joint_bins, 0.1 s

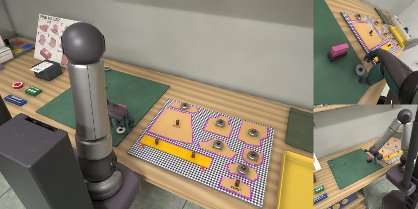R joints -17 12 31 129 -46 64 139, 333 114 49, 0 0 -100, 48 -88 0, 59, tips 15 10 124, 24 84 125, 6 83 125, -10 40 66, -21 39 60. Torso joints 562. Base. Camera -260 -371 746, 70 36 -61, 45 -89 -1

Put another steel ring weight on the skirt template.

127 132 128 128 125 127 132 157 128 128 128 128 128 128 128 128 128 128 128 128 128 128 128 128 128 128 128
